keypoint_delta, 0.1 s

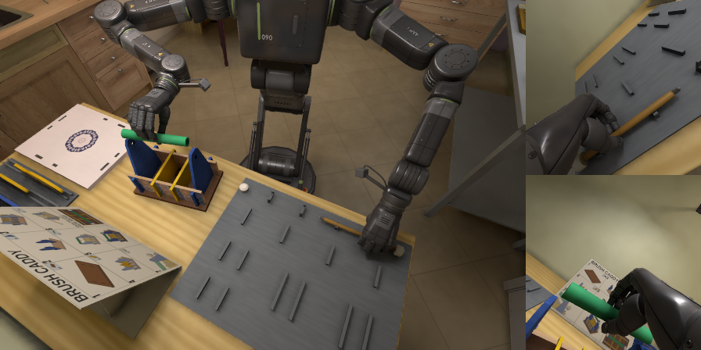R -296 478 444, -18 71 -68, -19 -71 -68, 20, tips 9 7 125, 20 41 115, 5 43 111, -10 43 111, -24 50 106. L 277 695 251, -1 100 -2, 50 3 86, 6, tips 12 -23 127, 20 -45 117, 5 -44 114, -11 -44 113, -25 -53 107. Base. Camera 720, -1 82 57, 100 1 0

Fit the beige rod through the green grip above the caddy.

R500500499497490491503511511t499518499i500495496m500494495r500498499l500500500 L499500499497500495503500505t499477495i500507496m500501500r500500500l500500500 B500500500
